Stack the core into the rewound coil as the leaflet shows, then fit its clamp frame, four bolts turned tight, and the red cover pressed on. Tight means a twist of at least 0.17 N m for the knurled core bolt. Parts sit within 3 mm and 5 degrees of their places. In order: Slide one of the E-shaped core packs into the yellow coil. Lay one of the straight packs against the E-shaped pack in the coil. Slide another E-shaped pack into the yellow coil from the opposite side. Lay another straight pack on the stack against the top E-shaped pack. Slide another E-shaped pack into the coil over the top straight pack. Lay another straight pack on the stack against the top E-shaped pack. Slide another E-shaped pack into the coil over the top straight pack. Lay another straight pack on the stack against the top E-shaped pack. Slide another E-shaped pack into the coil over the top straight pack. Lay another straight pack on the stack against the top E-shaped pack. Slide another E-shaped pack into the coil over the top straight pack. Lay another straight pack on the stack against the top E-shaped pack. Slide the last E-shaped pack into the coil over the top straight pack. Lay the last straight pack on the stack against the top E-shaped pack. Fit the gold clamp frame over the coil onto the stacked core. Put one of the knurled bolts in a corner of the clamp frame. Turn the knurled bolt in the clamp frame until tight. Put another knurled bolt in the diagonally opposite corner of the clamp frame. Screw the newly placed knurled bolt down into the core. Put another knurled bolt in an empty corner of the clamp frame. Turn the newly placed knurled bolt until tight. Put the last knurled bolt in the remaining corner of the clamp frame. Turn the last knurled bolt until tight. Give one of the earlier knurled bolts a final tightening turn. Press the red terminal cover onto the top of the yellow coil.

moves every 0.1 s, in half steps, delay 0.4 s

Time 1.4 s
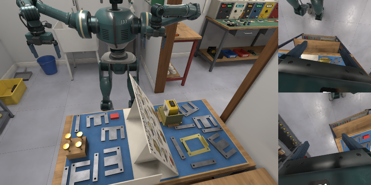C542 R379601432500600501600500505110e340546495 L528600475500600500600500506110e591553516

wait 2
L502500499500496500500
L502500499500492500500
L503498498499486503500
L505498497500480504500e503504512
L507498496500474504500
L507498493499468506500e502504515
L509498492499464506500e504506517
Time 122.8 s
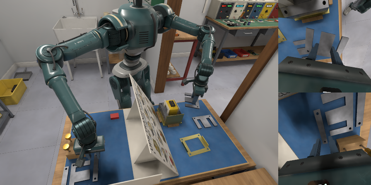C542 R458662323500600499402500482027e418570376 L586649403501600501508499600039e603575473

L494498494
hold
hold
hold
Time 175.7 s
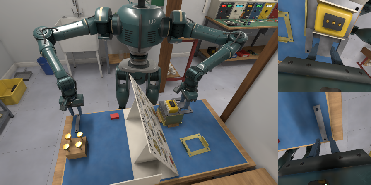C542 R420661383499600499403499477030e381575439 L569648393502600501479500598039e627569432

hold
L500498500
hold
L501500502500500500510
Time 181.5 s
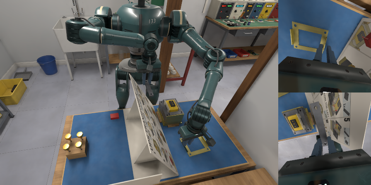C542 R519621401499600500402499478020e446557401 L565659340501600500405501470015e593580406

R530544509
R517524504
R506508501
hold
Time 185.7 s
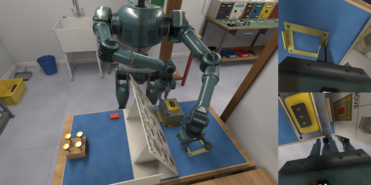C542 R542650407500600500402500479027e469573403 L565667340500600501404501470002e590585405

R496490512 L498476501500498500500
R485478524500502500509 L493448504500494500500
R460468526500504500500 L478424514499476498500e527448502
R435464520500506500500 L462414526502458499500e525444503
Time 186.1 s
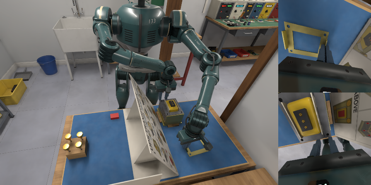C542 R542650407500600500402500479027e469573403 L565667340500600501405501470002e590585405

R412456518500506500500e418456486 L450404534502446499500e521442503
R395450522500508500500 L442398539502438499500e514440503
R390448525500510500500 L443400541502438499500
R390450525501510502500 L444408538501440502500
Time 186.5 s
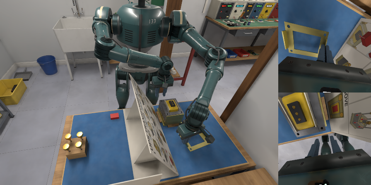C542 R531643412501600499402500482036e461569401 L559650344501600501413501450002e595575406

R389450523501510502500 L447434536501442502500
R388450522501510502500 L449464535502444499500
R385452521501510502500 L452492533502448499500
R386456518501510502500 L458510527502456499500
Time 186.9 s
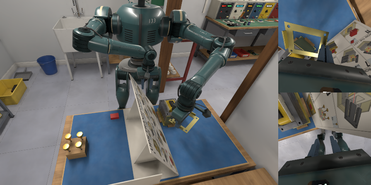C542 R508631417501600499401501489036e439559401 L547630352501600500444500417002e597564406

R387470505501510502500 L476512518501474502500
R389492490501510502500 L492504505501492502500
R390516473501512502500e390520584
R398536459500512500500e412526582
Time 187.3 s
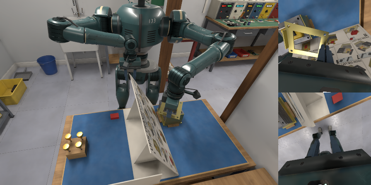C542 R486622421501600499400501496036e413552410 L539629358501600501474501403002e595561405

R403552445501512502500
R407560440499512503500
R409564439499512503500
R411564438498512501500
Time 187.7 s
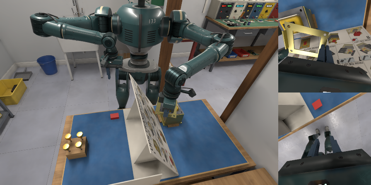C542 R464625416501600500400501504036e390556427 L538629359501600501477501403002e595562405

R414562439500510500500
R416560442500510500500
R431548451498510501500e495512510
R452534466498506501500e499502503
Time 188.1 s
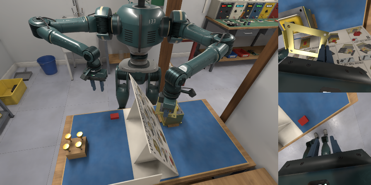C542 R442640401500600500401500514036e381563439 L538629359501600501477501403002e595562405

R477516482
hold
hold
R500500500
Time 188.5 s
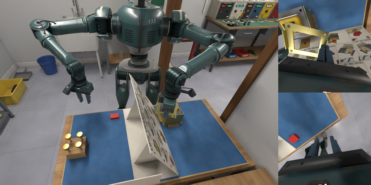C542 R429648393500600500402500519036e379566442 L538629359501600501477501403002e595562405

B500500501
R500500500500502500500 B500499508
B500497522
B500494538
B500492552
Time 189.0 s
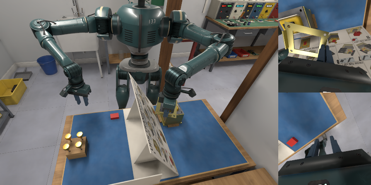C542 R428649392500600500402500519036e379566442 L538629359501600501477501403002e595562405

B501491562
B501490569
B501489571
B500490569
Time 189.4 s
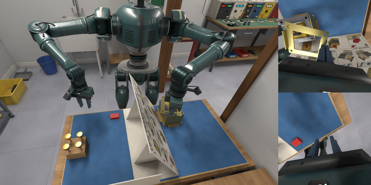C542 R437649384500600500401500510036e382566429 L549629363500600501487501401002e600562415

B500491564
B501492555
B501493544
B500496528
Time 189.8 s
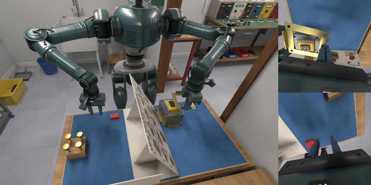C542 R456649372500600500401500489036e393566404 L570629374500600501508501400002e610562436

B500498512
hold
hold
hold
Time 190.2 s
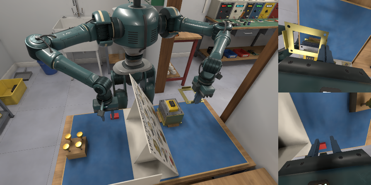C542 R469649366500600500403500475036e403566390 L582629384500600501522501402002e613562450

R501500502
hold
hold
hold
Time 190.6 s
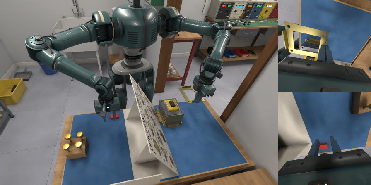C542 R469649366500600500403500476036e403566389 L582629384500600501522501402002e613562450

R484492479 L480504491
R464482454 L458510482
R442476428500502500500 L431518470
R425472412 L418522464500502500500
R416474406 L425520467
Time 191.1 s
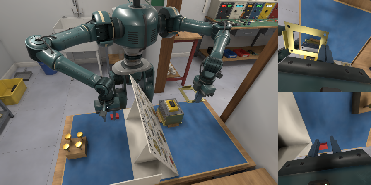C542 R469649366500600500403500475036e402566390 L582629384500600501522501402002e612562449

R409478409 L442516476499502498500
R403486415e496494505 L464510485
R403494422 L480506491
R419496436
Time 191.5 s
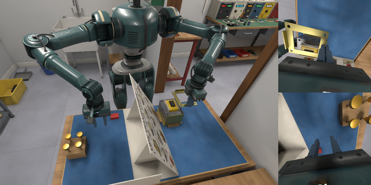C542 R456644349500600500403500476036e398566393 L567633377500600501521501402002e602565440

R440500455498502501500 L497500499
R469500477
R490500492
hold
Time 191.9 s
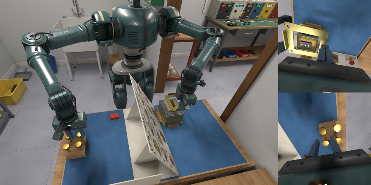C542 R435641331500600500403500477036e398565393 L560636374501600501521500402002e598566436

hold
hold
L485510507503500501500
L473522513
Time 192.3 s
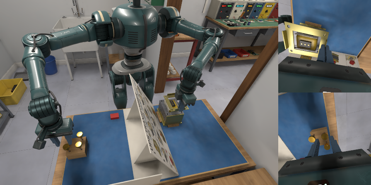C542 R430641327500600499403499477036e398566393 L560636374501600501521500402002e598566436

L479524511503500501500
L493516504
L498516501
L498518501
L500520500
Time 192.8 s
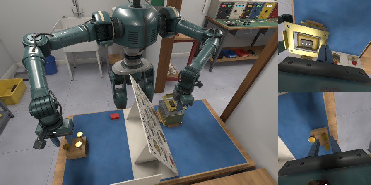C542 R430641327500600499403499477036e398566393 L556639376501600502521501402002e597568435

L500518500
L500516500
L500512500
hold
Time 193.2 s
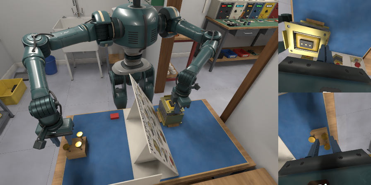C542 R430641327500600499403499477036e398566393 L556642376501600502521502402002e596570435

hold
L500500500500500500511
hold
hold
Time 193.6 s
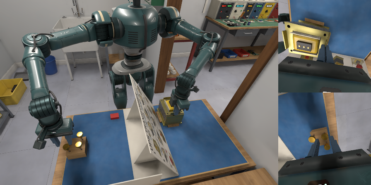C542 R430641327500600499403499477036e398566393 L556646376501600502521502402002e596571435

hold
hold
hold
R500510500
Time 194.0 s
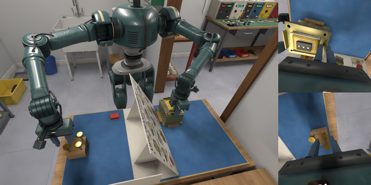C542 R430641327500600499403499477036e398566393 L556646376501600502521502402013e596571435

R501520497
R501528497
R502528499
R500522500
R500514500
R500508500
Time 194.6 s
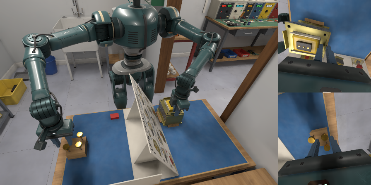C542 R430644327499600499403499477036e399567392 L556646376501600502521502402013e596571435

hold
hold
R500500500502500499476
hold
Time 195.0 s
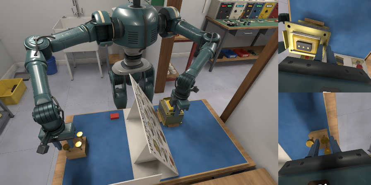C542 R430648327500600499403499477036e400568392 L556646376501600502521502402013e596571435

hold
hold
hold
hold
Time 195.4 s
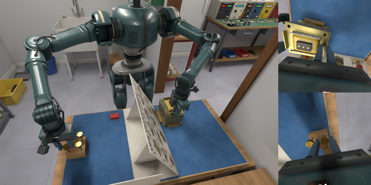C542 R430648327500600500403500477025e400568391 L556646376501600502521502402013e596571435

R500472500 L501480502
R501444502 L506460501
R503420505 L519460504
R508408512 L535476511
R517394520 L570490517
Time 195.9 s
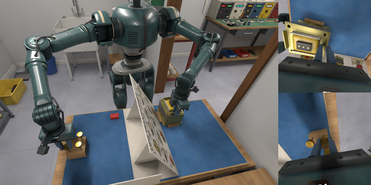C542 R430647327500600500403500477024e400567392 L556644376501600502521502402013e596571435

R528388532e485472517 L599500525
R529384538e488468515 L618510529
R530382540 L622520531497500499500
R530384540502498499500 L619532531
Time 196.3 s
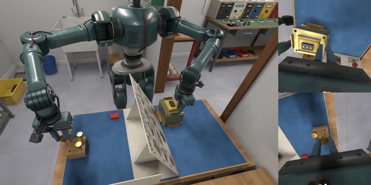C542 R432624330500600499403500478024e396563395 L567638379501600502521502402013e602567439

R530384540 L613538528
R537384543501492502500 L596536524
R545394545501482502500 L567526516
R560414549502462499500 L536514508
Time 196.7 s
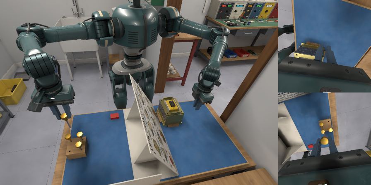C542 R438602337500600499403500477024e394557398 L590642384500600501521501402013e615569452

R572436554502442499500e526466486
R582464554500426500500e530470483 L500500500
R592484555500412500500e535474480
R597496555500406500500 Le500494500
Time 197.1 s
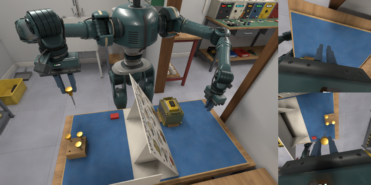C542 R448579347500600499407500463024e397551397 L605648388500600501521501402013e619572458

R598498556502402499500
R598500556502402499500
R597500555501404497500
R597500555499404498500e564478474
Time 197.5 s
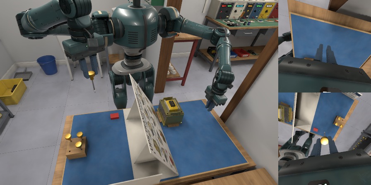C542 R467574359499600499446499416024e404545392 L605648388501600501521501402013e619571458

R595500556500404500500
R595498556500404500500
R598500556502402499500
R595500556502404499500
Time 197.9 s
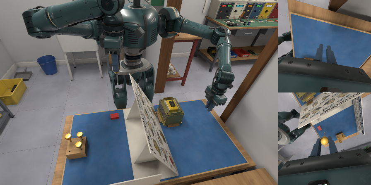C542 R488574371499600500516500401024e417541386 L605648388501600501521501402013e619571458

R594500554501404497500e591492487
R595498556501402497500e596492494
R595500556499404498500e596488503
R593506552499404498500e593484512
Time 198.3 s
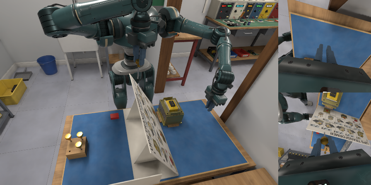C542 R508574383499600500578501437024e436538381 L605648388501600501521501402013e619571458

R588516546500404500500e590498511
R583538537500404500500e585520507
R575562528501404497500
R565586516501406497500
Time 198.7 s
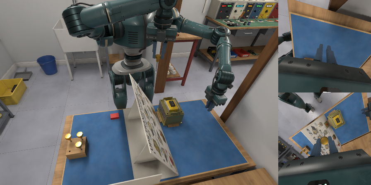C542 R531575396499600500599501514024e457536381 L605648388501600501521501402013e619571458

R555604505499406498500
R547614499500410500500
R544616498500416500500
R538602497499428498500
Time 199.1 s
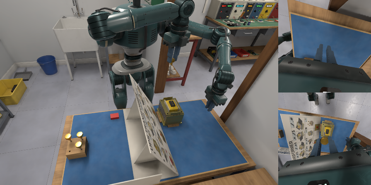C542 R545587402500600500572500569024e473544382 L605648388501600501521501402013e619571458

R529582498499440498500
R518552498499460498500
R511528498500478500500
R504512500500490500500
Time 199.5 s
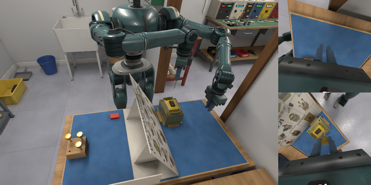C542 R556614402499600500513500599024e482559382 L605648388501600501521501402013e619571458

hold
hold
hold
hold
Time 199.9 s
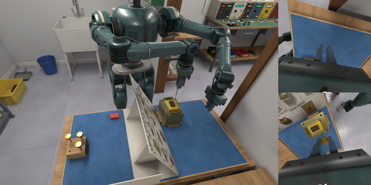C542 R558619401500600500497500600024e485563383 L605648388501600501521501402013e619571458

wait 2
R505512511
R510524522
R508528521
R502524511
R498520504
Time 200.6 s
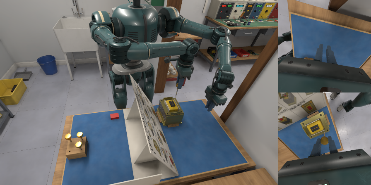C542 R558620402500600500498500600024e485563383 L605648388501600501521501402013e619571458

R497516499
R500516500
R502518499
R500512500
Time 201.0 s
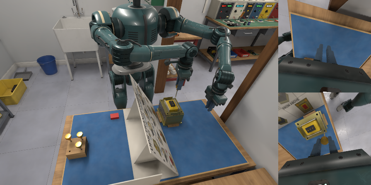C542 R559625405500600500497500600024e487566384 L605648388501600501521501402013e619571458

hold
hold
hold
R502512499
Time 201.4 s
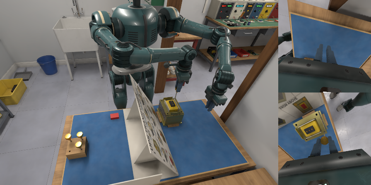C542 R559629405500600500497500600024e487568384 L605648388501600501521501402013e619571458

R502526499
R500534500501500502500
R500534500
R500534500
R500532500
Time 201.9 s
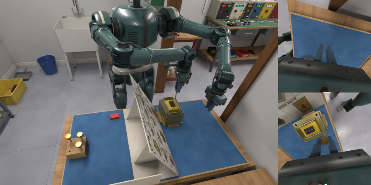C542 R559631405500600500497500600024e487569384 L605648388501600501521501402013e619571458

R500526500
R500520500500500500510
R500512500500500500507
hold
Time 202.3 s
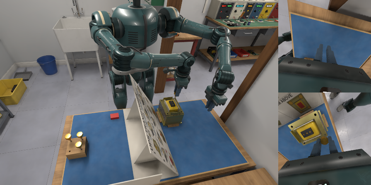C542 R559638405499600500497500600024e488573384 L605648388501600501521501402013e619571458

hold
hold
R500500500499496498500
R500500500499492498481
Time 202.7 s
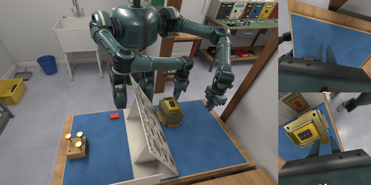C542 R559642405499600500497500600031e488575385 L605648388501600501521501402013e619571458

hold
R500500500500508500500
R500500500500550500500
R500500500500594500500
